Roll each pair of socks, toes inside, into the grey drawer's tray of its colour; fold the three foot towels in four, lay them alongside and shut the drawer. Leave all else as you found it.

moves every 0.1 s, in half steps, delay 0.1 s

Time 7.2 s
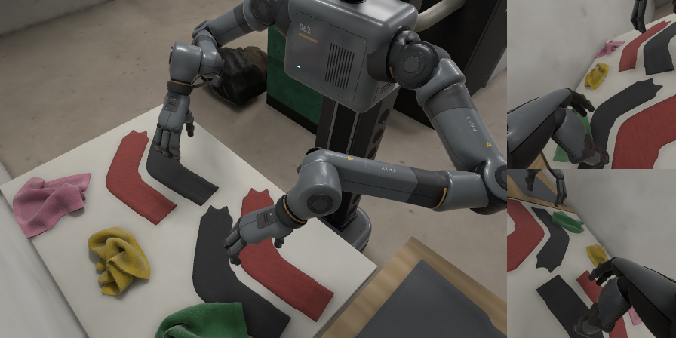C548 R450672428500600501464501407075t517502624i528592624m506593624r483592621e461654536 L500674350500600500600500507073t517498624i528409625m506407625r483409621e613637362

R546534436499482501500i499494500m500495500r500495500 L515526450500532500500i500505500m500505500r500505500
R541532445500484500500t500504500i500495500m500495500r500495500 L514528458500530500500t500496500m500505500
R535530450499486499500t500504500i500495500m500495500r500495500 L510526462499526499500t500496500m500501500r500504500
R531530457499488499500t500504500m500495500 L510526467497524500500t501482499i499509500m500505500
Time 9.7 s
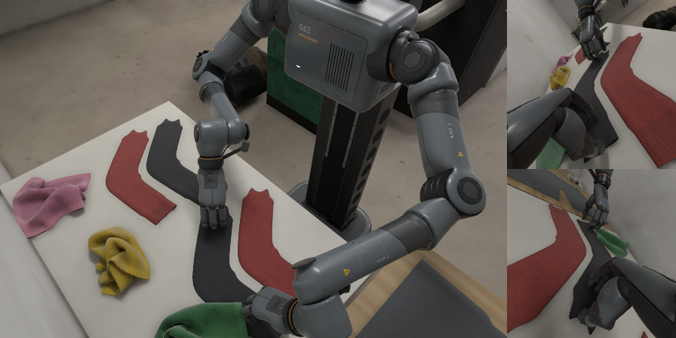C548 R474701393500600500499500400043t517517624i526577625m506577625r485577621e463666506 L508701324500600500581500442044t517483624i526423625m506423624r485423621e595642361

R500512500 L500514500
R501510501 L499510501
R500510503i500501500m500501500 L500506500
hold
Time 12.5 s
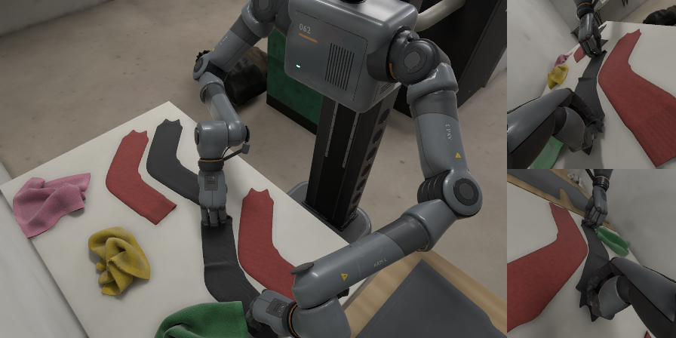C548 R474703393500600500499500400000t518550616i525559622m506561622r486564621e463666506 L508704324500600500581500442002t518458619i525440623m506438623r486438621e594644362

Rt500492504i500500501m500500502r500496500 Li501492502m500495502
Rt500492504i500501501r500497500 Li501492502m500496502
R499500499t499494503i500502501m500501501 Lt500500501i500497501m500500501r500501500
Rt499494502i500503501r500501500 Lt500493499i500502500m500501500r501506500
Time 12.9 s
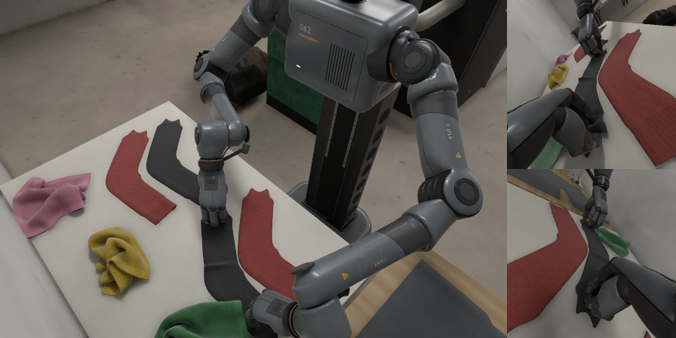C548 R474702393500600500499500400002t518541621i524558623m506561624r486559621e463666506 L508704324500600500581500442022t517473623i525435624m506434624r486433621e594644361

Rt499493502i500505501m500503501r500505500 Lt501485497i499507498m500503499
Rt500491501i501506501m500504501r499507500 Lt502479494i499511497m500505498
Lt501487496i499507498m500504499r500502500
Rt500494501i500504501 Lt500497499i500502500m500502500r500502500
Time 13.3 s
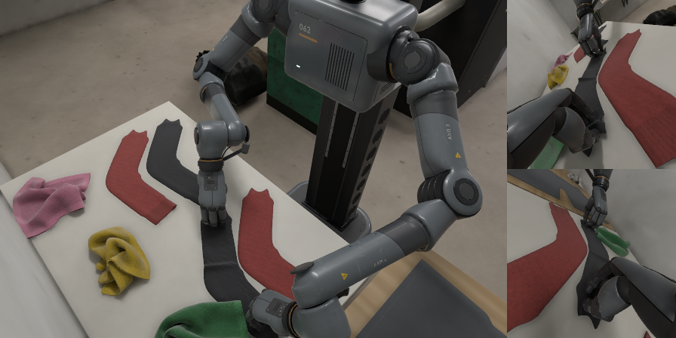C548 R474702393500600500499500400012t517533623i525562624m506563624r486562621e463666506 L508704324500600500581500442005t518460621i525440623m506437623r486438621e594644362

Rt500499500i500502500m500501500r500498500 Lt500499500i500502500r500503500
Rt500508498i500497499m500498499r501494500 Lt500497499i500504499m500502500
Rt501517496i499492498m500496499
Rt502523493i499488497m500493498 Lt500499500i500502500r500502500
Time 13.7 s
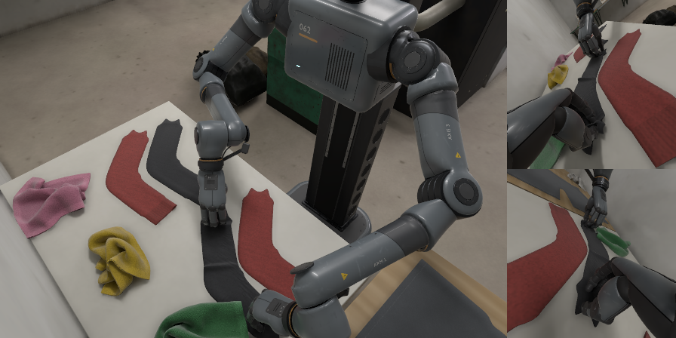C548 R474702393500600500499500400018t517530623i525564624m506564624r486563621e463666506 L508704324500600500581500442002t518458620i525442623m506439623r486441621e594644362

Rt503526489i499485495m500492497 Lt500498500
Rt504524488i499485494m500491497r500498500 Lt501490496i499507498m500503499
Rt504523488i499483493r500498500 Lt503480491i499513495m500506498
Rt505522487i499482492m500492497r500497500 Lt504473485i499518492m500509496r500501500
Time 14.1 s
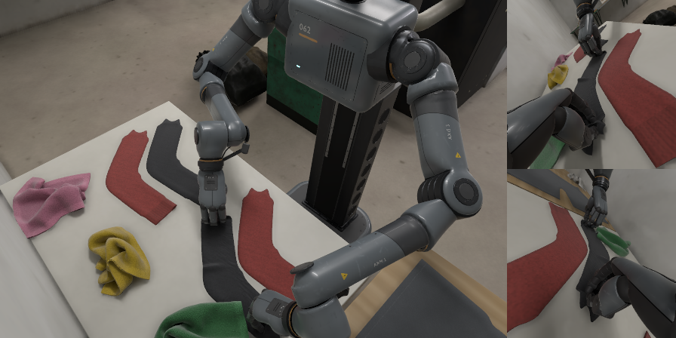C548 R474703393500600500499500400000t517548618i525558623m506558622r486559621e463666506 L508704324500600500581500442000t517458621i525442623m506440623r487443621e594644361

Rt505521488i498481492m500491496r500497500 Lt505473485m500509497
Rm500490496r500497500 Lt505473485i498519492r500502500
Rt505521487 Lt505473485m500509497
R500500500t505522487i498480491m500489496r500498500 Lt505472484i498520491m500510496r500502500
Li498521491r500502500
Rt506523486m500489495r500498500
Rt506524486i498479490m500489495
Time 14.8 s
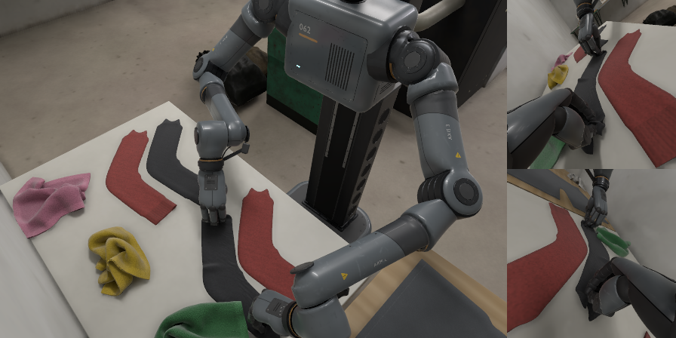C548 R474702393500600500499500400000t516550618i524556624m506557624r487553621e463666506 L508704324500600500581500442000t516456620i524443624m506442623r487446621e594644362

Rm500488495 Lt506471484m500511496
Rr500499500 Lt506471483i498521490r500501499
hold
Rt506525485m500488494r500498500 Lt506470483i498522490m500511495r500502500
R500500500i498478490 L501502499
R501494501 L501496501
R503486503m500487494 L503488503m500512495
R503478506i498479489 L503480506
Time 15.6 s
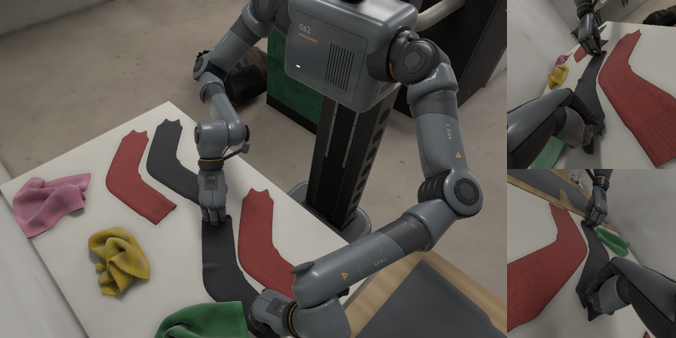C548 R474702393500600500499500400000t516551619i524555624m506557625r487551621e463666506 L508704324500600500581500442000t516455621i524443624m506442624r487448621e595644361

R504472507 L503472508t506470482
R504470507t506525485 L506470508t506469482i498523489e517484494
R504470507 L504470507
R503476506 L503476506
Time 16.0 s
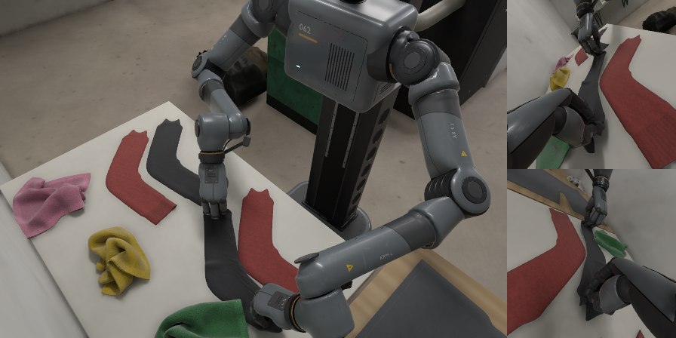C548 R475697395500600500499500400000t515551619i524554624m506557625r487551621e462665507 L509699326500600500581500442000t516455621i524443624m506443624r487448621e598641361

R501482504r500499500 L503482506r500501500
R500490503t507525484m500486493 L503490503
R501496501
hold
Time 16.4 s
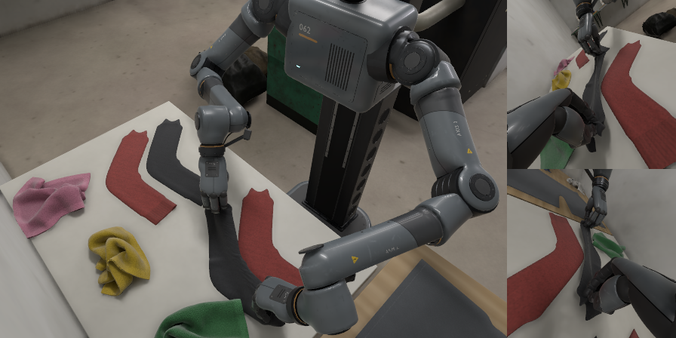C548 R476693396500600500499500400000t515551619i524554624m506557625r487550621e461664507 L510695327500600500581500442000t516455621i524443624m506442624r487449621e600640360

hold
hold
hold
R497488503 L497488506
R494476506 L493476510
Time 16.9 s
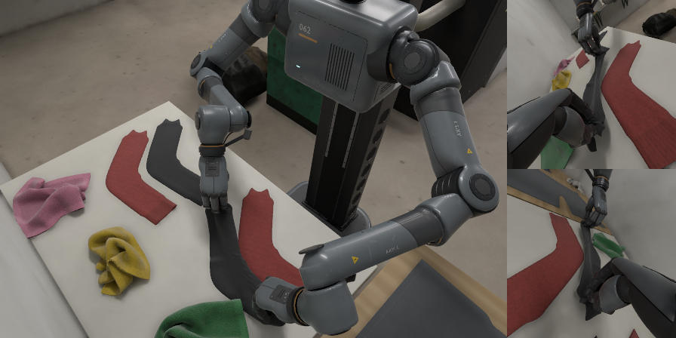C548 R476692396500600500499500400000t515551619i524554624m506557625r487550621e461664507 L510695327500600500581500442000t516455621i524443624m506442624r487449621e600640360

R489466511 L489464514
R487460516500502500500 L485458521
R485456518 L482454527
R483454520 L480454528
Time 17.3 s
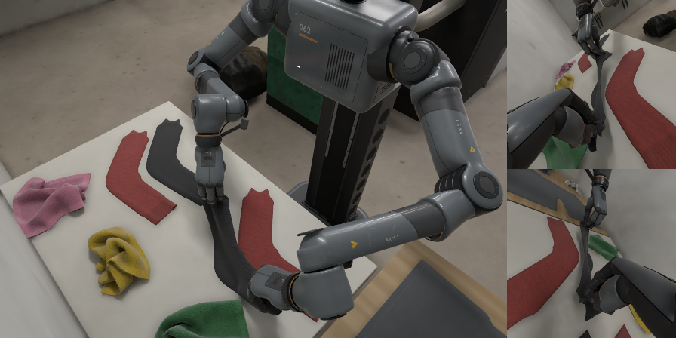C548 R473684398500600500498500400000t515551619i524554624m506557625r487550621e459662508 L507687331500600500581500442000t516455621i524443624m506442624r487449621e600638360

R480456523 L477456528
R477462526 L475462531
R476472527 L475472534
R476482527 L473482535
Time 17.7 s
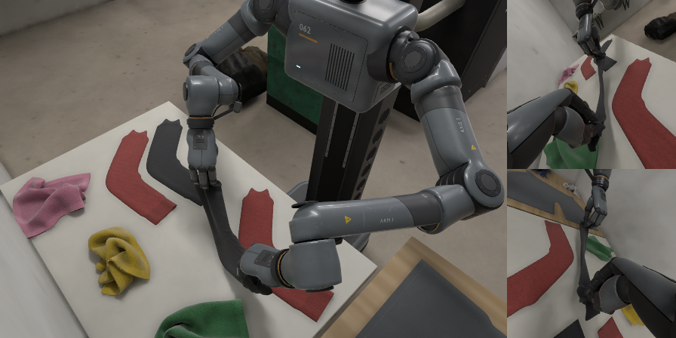C548 R469676403500600500498500400000t515551619i524554624m506557625r487550621e456658511 L502678337500600500581500442000t516455621i524443624m506442624r487449621e599636359

R472488531 L468488538501500501500
R465494535 L462492541
R455496543 L453496547e473502499
R448496550 L446496554
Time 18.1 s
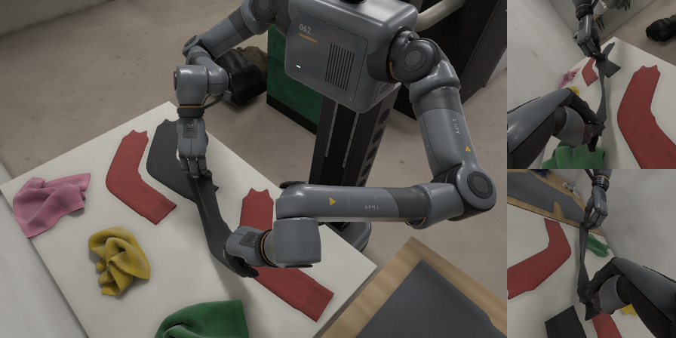C548 R462673411500600500499500400000t515551619i524554624m506557625r487550621e455656519 L495675345500600500581500442000t516455621i524443624m506442624r487449621e596637359

R439498558 L439496561
R435498562 L437496564
R431498567 L431496567
R428498570 L428496570
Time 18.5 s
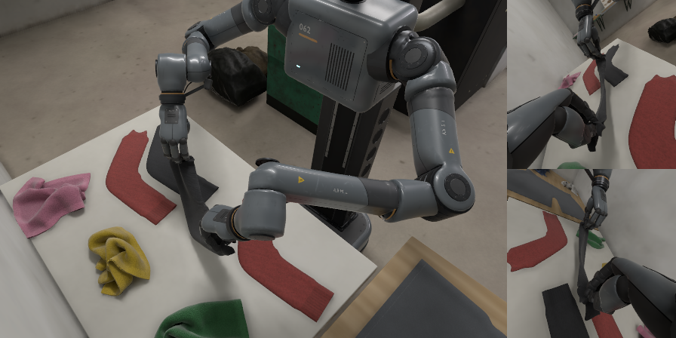C548 R449673423500600500499500400000t515551619i524554624m506557625r487550621e456651532 L481675359500600500581500442000t516455621i524443624m506442624r487449621e587638359

R425498572 L425496572
R422498575e520480551 L424496574
R424498577e521486544 L425498572
R425498575 L427498571
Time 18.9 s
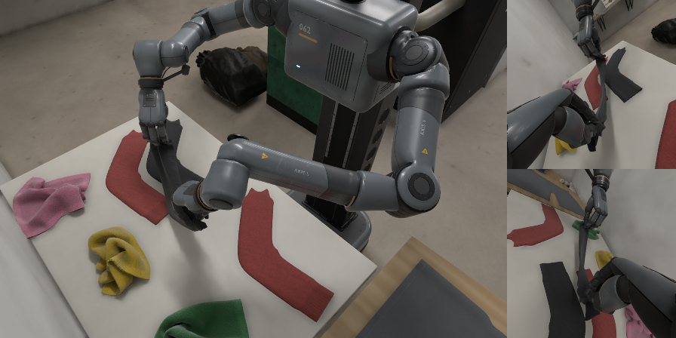C548 R433672439500600500499500400000t515551619i524554624m506557625r487550621e460645545 L465674374500600500581500442000t516455621i524443624m506442624r487449621e572639361

R428498572 L428496570
R430500571 L431496570
R435500568 L437498567
R439498564500502500500 L441500562
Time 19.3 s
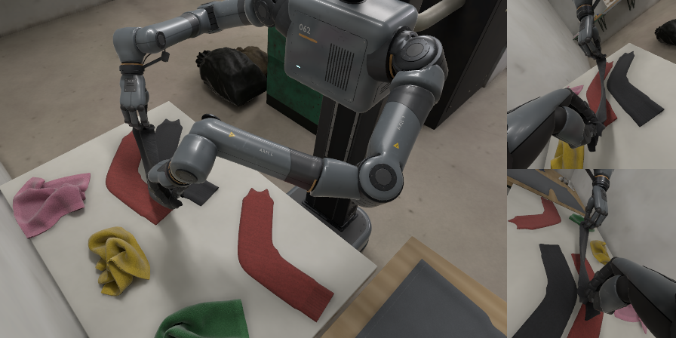C548 R417672455500600499499499400000t515551619i524554624m506557625r487550621e464643551 L449674390500600500581500441000t516455621i524443624m506442624r487449621e557639367

R446500560 L448498555
R456500550 L458498548e459486524
R475500528503500500500 L476498527
R493498510 L493500507
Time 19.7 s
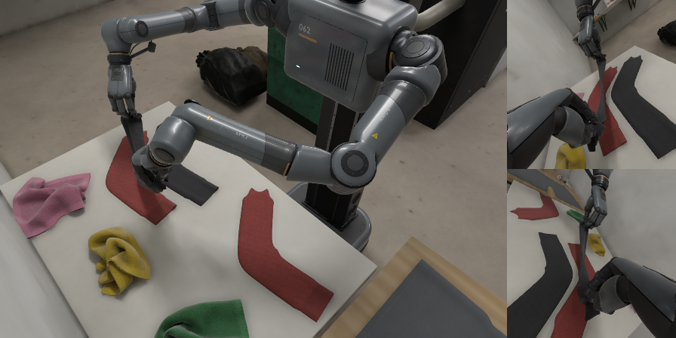C548 R407672467500600499498499400000t515551619i524554624m506557625r487550621e465642554 L439673401500600500581500441000t516455621i524443624m506442624r487449621e545637374

hold
hold
hold
hold
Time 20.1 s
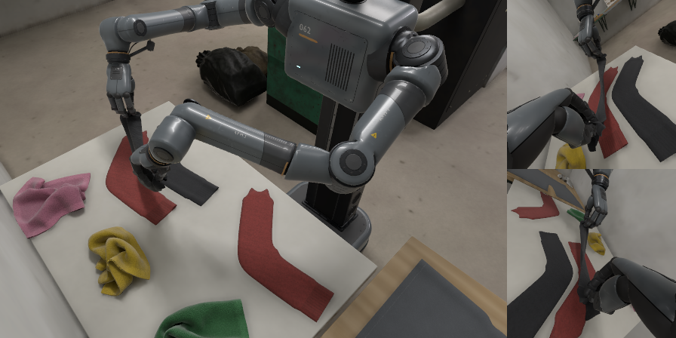C548 R407672467500600500498500400000t515551619i524554624m506557625r487550621e465641554 L439673401500600500581500442000t516455621i524443624m506442624r487449621e545636374

R497500503 L499500504
R489500514 L490500516
R482500527 L482498527
R485500530 L485498530
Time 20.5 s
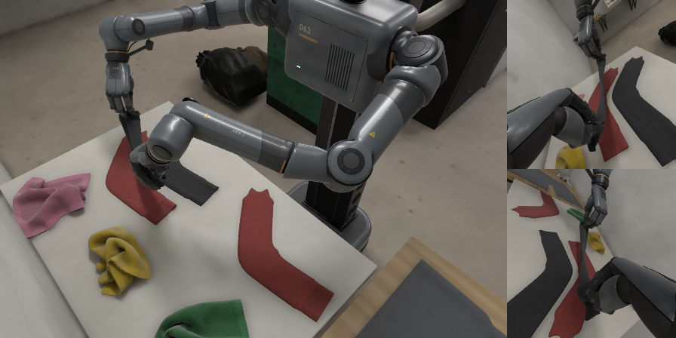C548 R405672469500600500499500400000t515551619i524554624m506557625r487550621e465641554 L437673403500600500581500442000t516455621i524443624m506442624r487449621e544636375

R493500524 L493500524
R504504516 L503504514
R509506508 L510508507
R511512506 L510512504
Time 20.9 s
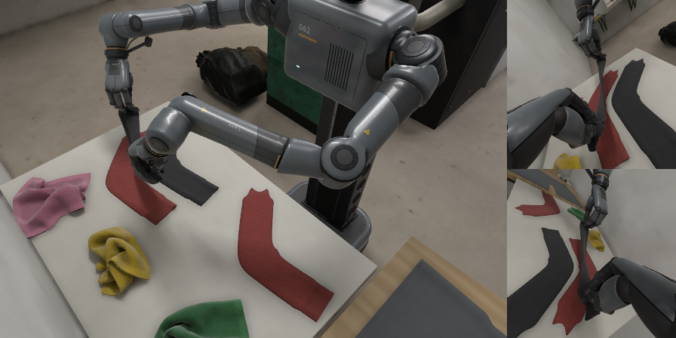C548 R404672474500600500498500400000t515551619i524554624m506557625r487550621e467641555 L436674408500600500581500441000t516455621i524443624m506442624r487449621e541636377

R511516506 L510516504
R511520506 L511520506
R513522504 L513522504
R514524503 L513524504
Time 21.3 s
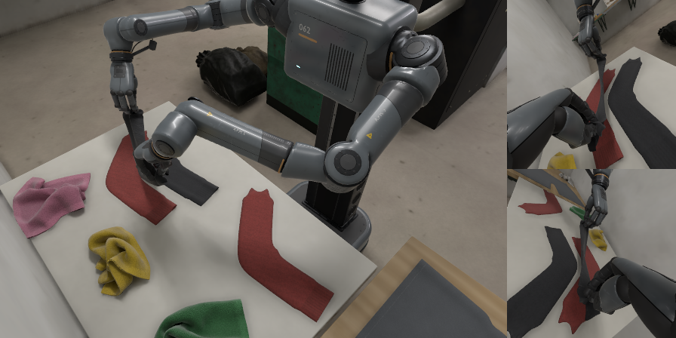C548 R406676475500600500498500400000t515551619i524554624m506557625r487550621e469642557 L438678409500600500581500442000t516455621i524443624m506442624r487449621e544639377

R514524503 L514526506
R514524506 L514524506
R516522507 L516522507
R518522510 L518522507
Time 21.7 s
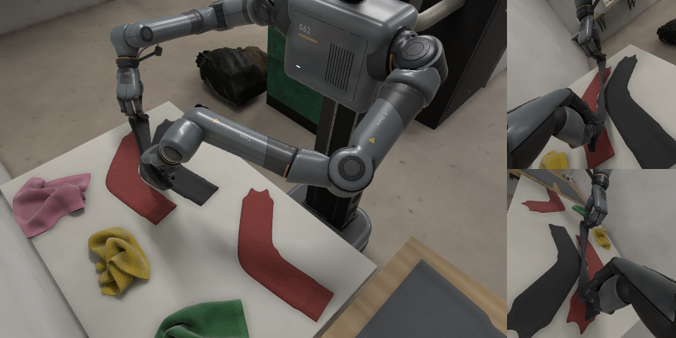C548 R409681476500600500498500400000t515551619i524554624m506557625r487550621e472644558 L441683410500600500581500442000t516455621i524443624m506442624r487449621e546642376

R521522510 L521522507
R524524513 L524524510
R526524514 L527526513
R527526515 L530528513
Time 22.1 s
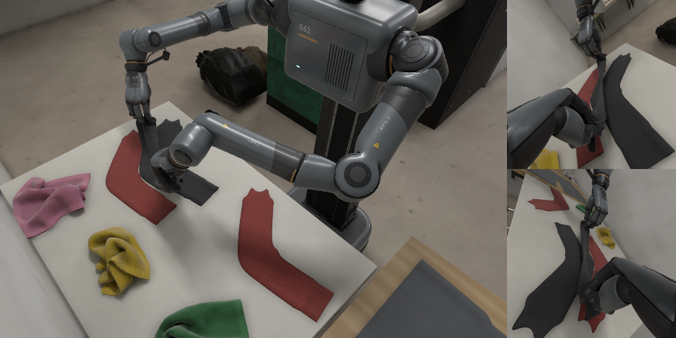C548 R414687478500600500498500400000t515551619i524554624m506557625r487550621e477646561 L446688412500600500581500442000t516455621i524443624m506442624r487449621e550646375

R530526515 L530526513
R530526515 L530526513
R530526515 L530526513
R528524514 L530524513
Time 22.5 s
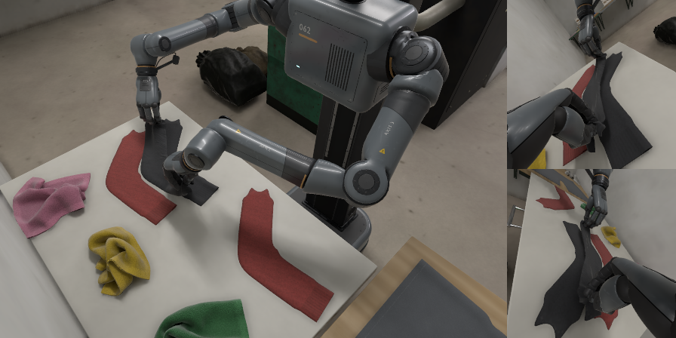C548 R420692482500600500498500400000t515551619i524554624m506557625r487550621e483648564 L452694415500600500581500442000t516455621i524443624m506442624r487449621e556650374

R527522515 L528524514
R526520514 L525522511
R523518511 L523518508
R518514510 L518514507
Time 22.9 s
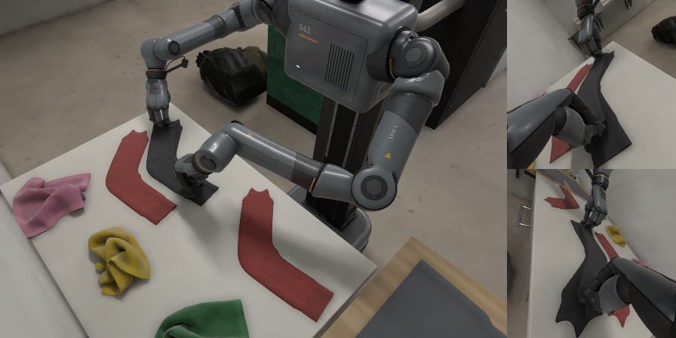C548 R426697485500600500498500400000t515551619i524554624m506557625r487550621e490649567 L458699417500600500581500442000t516455621i524443624m506442624r487449621e561653374

R514512508 L516512507
R509506506
hold
hold
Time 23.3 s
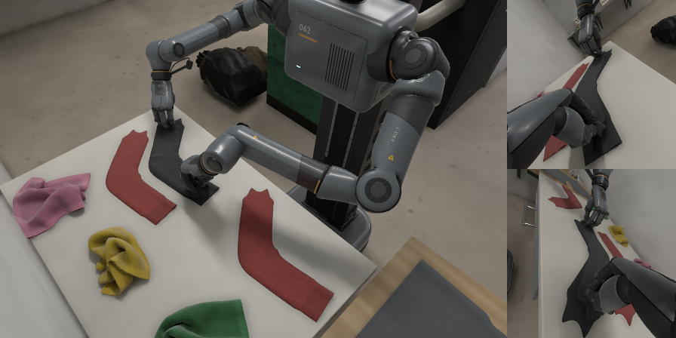C548 R428699486500600500498500400000t515551619i524554624m506557625r487550621e493649568 L461701418500600500581500442000t516455621i524443624m506442624r487449621e564655374

L500500500
hold
R500500500t506524485i498480490 Lt506470483i498522490
R500502503t504514493i499487494m500490496r500502500 L504502499t504480491i499516494m500509497r500498500
R500504506t502496501i500498499m500497498r499506500 L506502497t502498499i500506498m500503499r500495500
R499504507t501485504i500503500m500501499r499508500 L507502496t501508502i500499500m500500499r499493500
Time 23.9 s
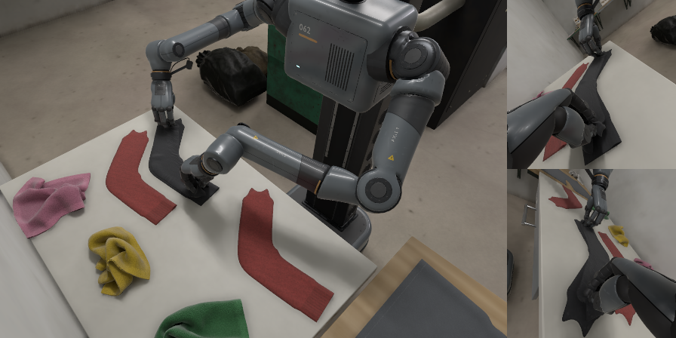C548 R428700487500600500498500400000t515551619i524554624m506557625r487550621e493649568 L461702418500600500581500442000t516456621i524443625m506443625r487448621e564655374

R499502507t502483504i500504500m500502499r499507500 L506502497t501511503i500497500m500498500r499493500
Rt502481504i501507500m500506500r499507500 Lt501513502i501494500m500495500r499493500
R500500503t501491502 L501502499t500509501
Lt500503500i500498500
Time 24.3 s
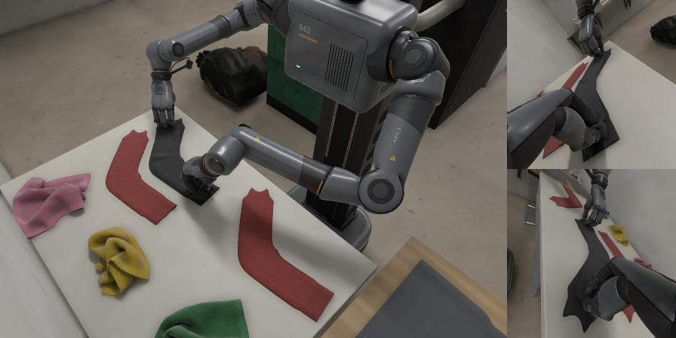C548 R428700488500600500498500400010t517533623i525559624m506560624r486559621e494649568 L462702418500600500581500441011t517467624i525439625m506440625r486440621e565655374

Rt500497500i500504501m500503501r500504500 Lt500502500i500498500m500497500r500497500
Rt500497500i500504501m500504501r500505500 Lt500502500i500497500m500496500r500496500
Rm500503500 Lm500497500
Rr500502500
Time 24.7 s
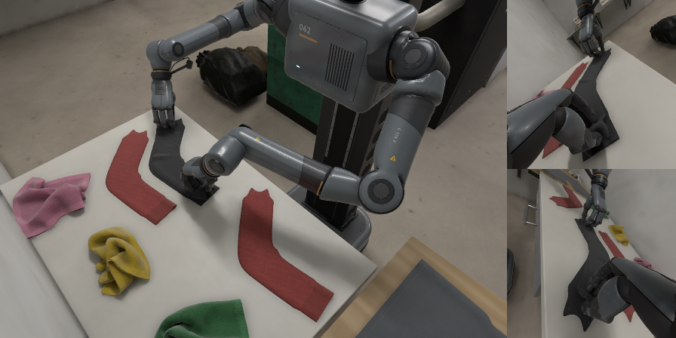C548 R428700488500600500498500400019t517529624i525564625m506564625r486564621e494649568 L462702418500600500581500441018t517470624i525436625m506436625r486436621e566655374

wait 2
Rt500497500i500503500m500503501r500502500 Lt500504500i500497500m500497500r500497500
Rt500496500i500504500m500504501r500504500 Li500496500m500496500r500496500
R501500501m500504500 Lt500504500
hold
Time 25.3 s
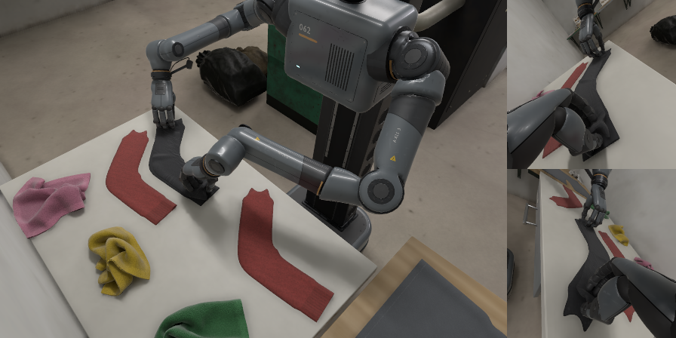C548 R428700488500600500498500400024t517527624i525567625m506567625r486567621e494649568 L462702418500600500581500441025t517474624i525433625m506433625r486432621e566655374

hold
hold
Rt500497500i500502500m500502500r500502500 L501500499t500503500i500497500m500497500r500497500
Rt500496500i500504500m500504500r500504500 Lt500504500i500496500m500496500r500496500
hold
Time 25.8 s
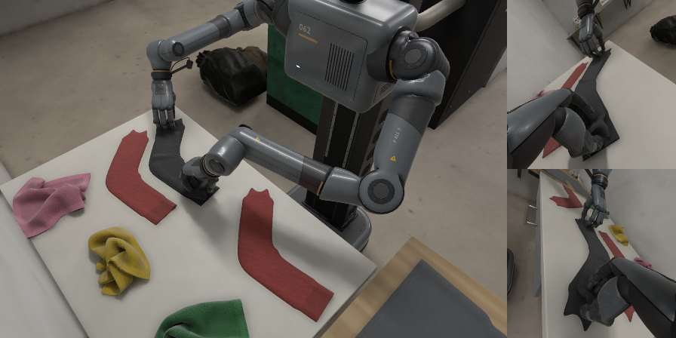C548 R428700488500600500498500400030t517524624i526570625m506570625r485570621e494649569 L462702417500600500581500441031t517477624i526430625m506430625r485429621e566655374

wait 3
Rt500497500i500502500m500502500r500502500 Lt500503500i500497500m500497500r500497500
Rt500496500i500504500m500504500r500504500 Lt500504500i500496500m500496500r500496500
R499500501 L503498500
Rm500502500
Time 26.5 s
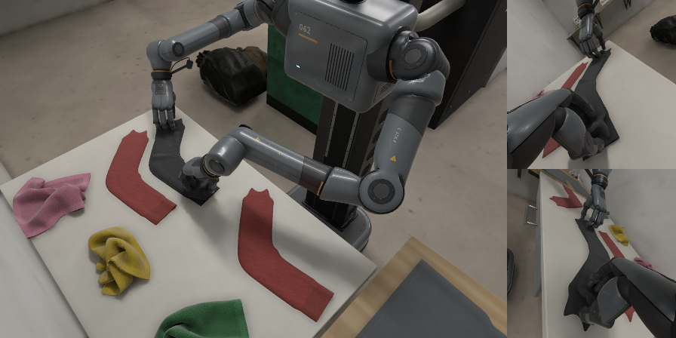C548 R428700488500600500498500400039t517519624i526575625m506575625r485575621e494649569 L462702417500600500581500441040t517481624i526425625m506425625r485424621e566655374

L500500500
hold
L500500500
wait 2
R501488499 L500488500
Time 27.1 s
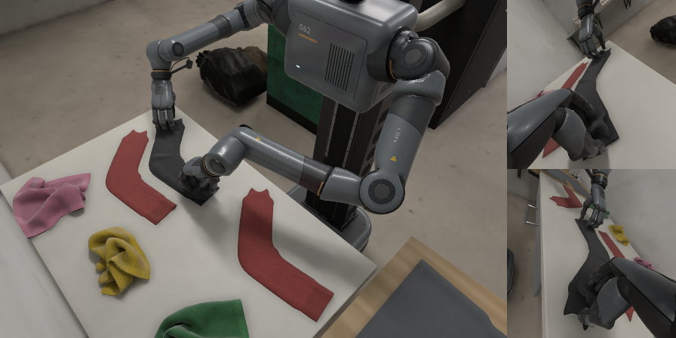C548 R428700488500600500498500400043t517517624i526577625m506577625r485577621e494649569 L463702417500600500581500441044t517483624i526423625m506423625r485423621e566655374

R501474499 L499476499
R499466499 L499466496
R497464497 L499462496
R497470494 L499468496
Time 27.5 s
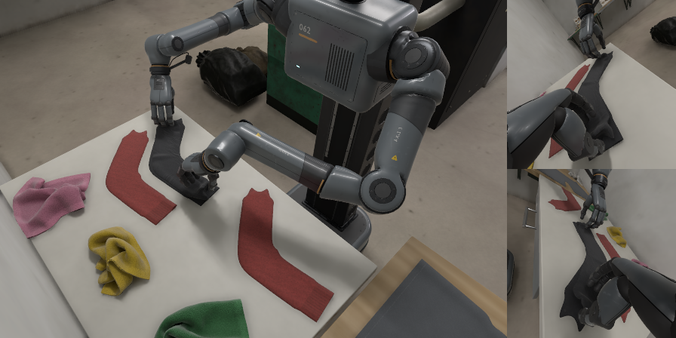C548 R428695488500600500498500400043t517517624i526577625m506577625r485577621e494648569 L462696417500600500581500442044t517483624i526423625m506423625r485423621e565654373

R494478492 L496478493
R484488487 L482488487
R470498482499502501500 L465498482
R453504473 L445504473
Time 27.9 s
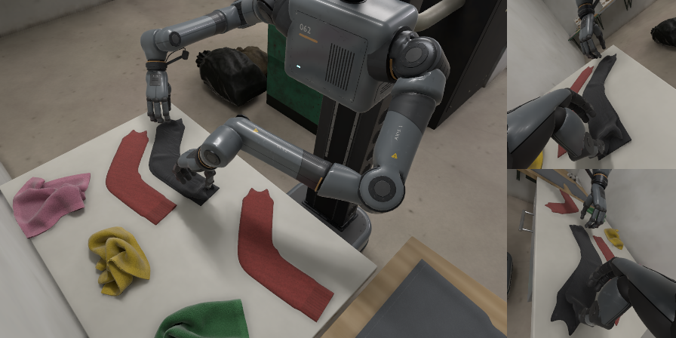C548 R425691486500600500498500400043t517517624i526577625m506577625r485577621e491647568 L460692415500600500581500441044t517483624i526423625m506423625r485423621e564652372

R439506468500504500500 L428504468500502500500
R432508463 L421506464500504500500
R435508463500504500500 L422506465
R446508469 L435506472
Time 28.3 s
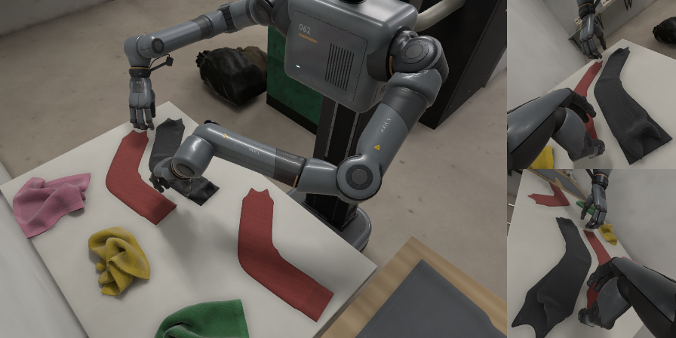C548 R412692479500600500496500400043t517517624i526577625m506577625r485577621e480648562 L444694408500600500580500440044t517483624i526423625m506423625r485423621e552647376

R460508478 L452506478
R476510487 L470510485499502501500
R487516493 L483516492
R491522494 L490522493
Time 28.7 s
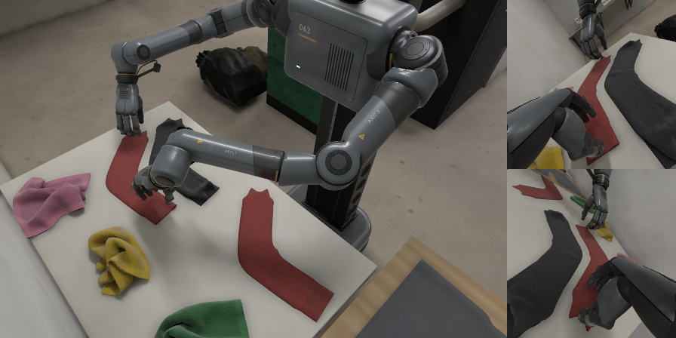C548 R404694474500600500495500400043t517517624i526577625m506577625r485577621e472649555 L435696403500600500579500439044t517483624i526423625m506423625r485423621e542643382

R493524493 L491526494
R494526494 L491528494
R496526496 L492526497
R496522499 L496522499
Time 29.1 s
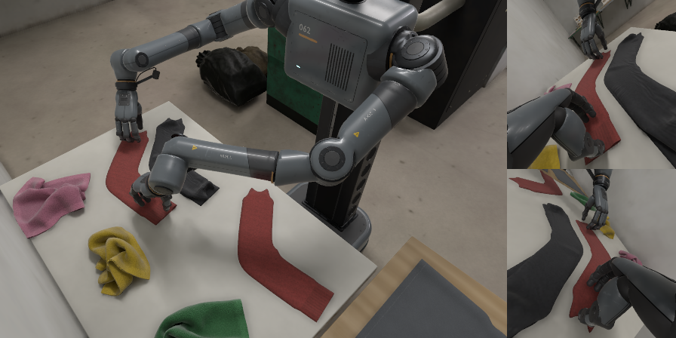C548 R403700473500600500495500400043t517517624i526577625m506577625r485577621e471650553 L433701402500600500579500439044t517483624i526423625m506423625r485423621e539643385

R499518499 L499518499
R500510500
hold
L499504499
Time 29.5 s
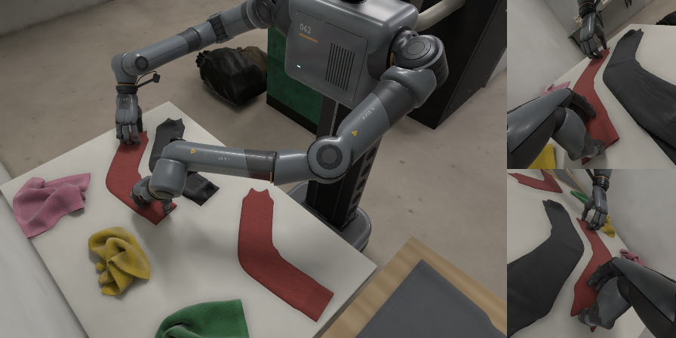C548 R402702473500600499495499400043t517517624i526576625m506576624r485577621e471652552 L432704402500600500579500439044t517483624i526423625m506423625r485423621e538644387

hold
Ri500501500
Rt500501500i500499500m500499501r500498500 Lt500498500r500503500
R500504500m500500501r500499500 Lt500491499i500504500m500502500r501506500
Rt500510499i500495500m500498500r501494500 Lt501481497i499510499m500505499
Rt502524494i499487497m500494498r501494500 Lt503469491i499517496m500509497
